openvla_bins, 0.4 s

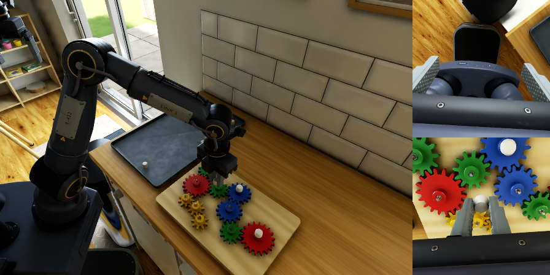R 31 127 753, 2 74 68, 71 46 -53, 20. L -594 -248 795, 2 74 67, 100 -2 -1, 110. Base. Camera 1627, -2 -74 -67

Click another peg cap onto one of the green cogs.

150 176 78 128 128 128 0 128 128 128 128 128 128 255 128 128 128
